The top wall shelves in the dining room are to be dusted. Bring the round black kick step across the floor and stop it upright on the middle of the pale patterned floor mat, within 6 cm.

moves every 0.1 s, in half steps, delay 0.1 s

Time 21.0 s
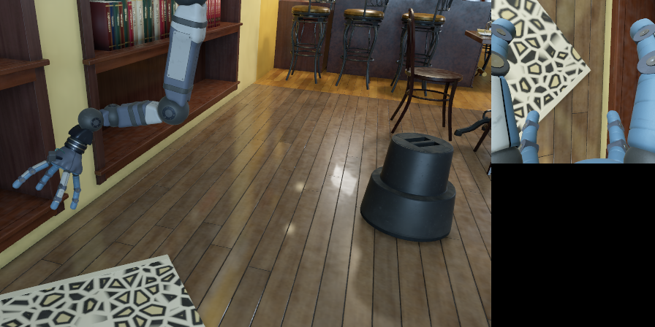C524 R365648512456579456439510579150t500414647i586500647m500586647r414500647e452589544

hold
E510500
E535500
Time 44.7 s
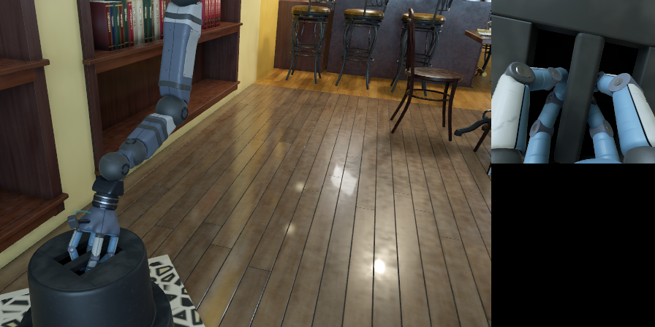C524 R415662450481588457460533585008t500480644i515514643m503504642r495492642e453588535

R515502502503504499500t500499499i499497499m499499499r499500499
R515502502503508499500t500498500i501496500m499500499r498500500
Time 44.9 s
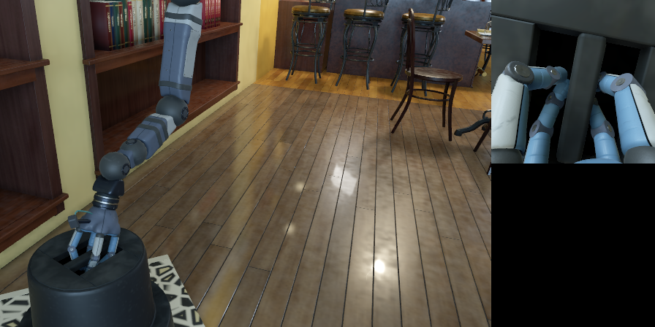C524 R415661450481588457461534586010t500479643i516514643m503505643r495493642e453588535

R515498502503512499500t500493501i507493500m498509500r489502501
R512492502503514499500t500488503i514492502m496521502r480504504
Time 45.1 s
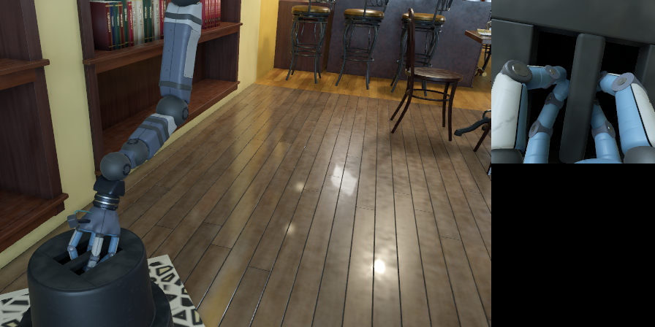C524 R415661450479588458465534588016t500477644i519514644m504509643r492493642e454588535

R512488502503514499500t500489503i515485502m495527502r479505504
R512488502503510499500i513485502m496525502r482503504
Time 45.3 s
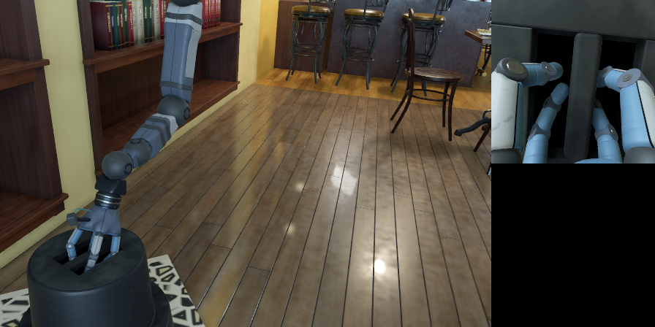C524 R414659450477588459470534589038t500469646i529510646m500523644r482499644e454588535

R516494500i508486501m499510502r484501503
Rt500501500i504489500m501500501r486499502
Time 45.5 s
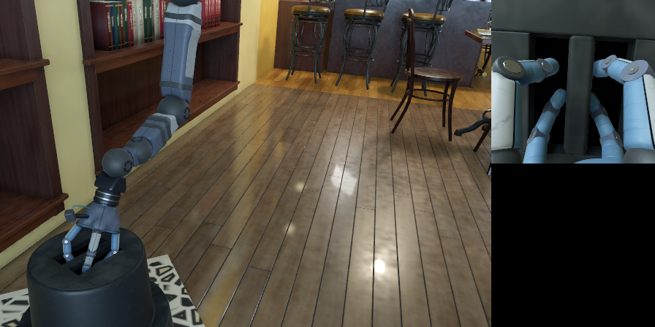C524 R414658450476588459472534590053t500466647i536502647m499535646r476503646e454588536

Ri500490499r486497501
Rt500502500i497491499r488496501
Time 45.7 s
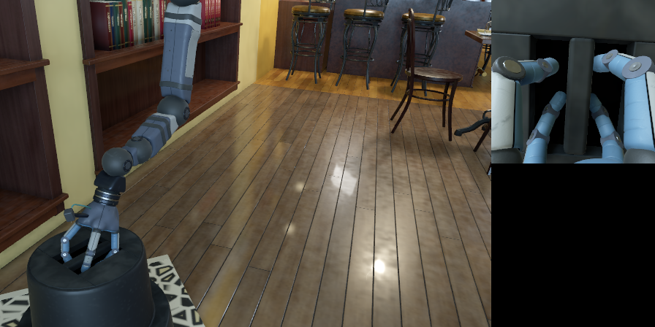C524 R414658451476588459472534590049t500467647i539499647m500532646r471504646e454588536

R521504496t500498500i499492499m500502500r485495500
R523490497503500499500t500494500i502492499m500508501r483495500
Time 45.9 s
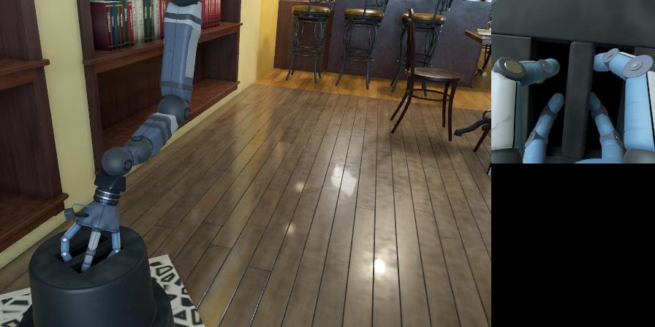C524 R414658451476588460472534590048t500468647i539499647m499531646r467504646e455588536

R524470502t500491500i506493499m501513501r479494499
R526446510t500489500i508494499m503519500r476493498
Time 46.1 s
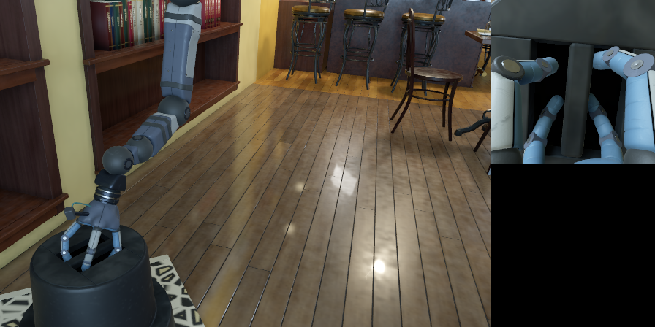C524 R415655451475588459472534590058t500462647i544497647m498536647r460505646e455588537

R527434522503498499500t500489500i510495499m502517500r476493497
R533430535500496500500t500489500i509504500m500511500r474490497
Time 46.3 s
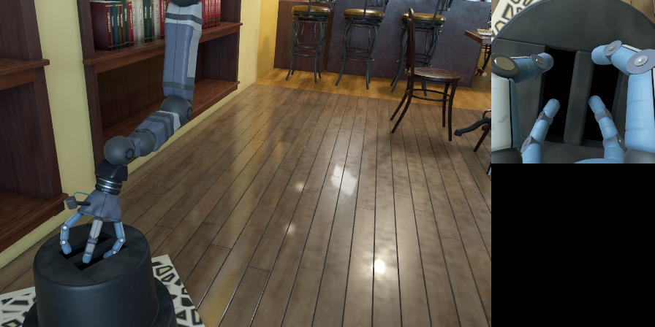C524 R416647453475588459471534589076t500455647i548492646m500547647r449502645e457589540

R535438555500492500500t500489500i508507501m500509500r482494498
R534450577499490502500t500489500i508507501m500509500r497500502
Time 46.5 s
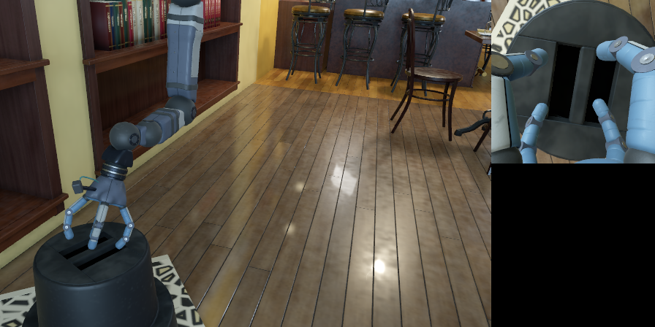C524 R419639457476587457469535588088t500449647i553496646m500553647r434497643e459590546

R536464585499488502500t500489500i509504501m500510500r502503503
R541476586499490502500i507501500r505503503
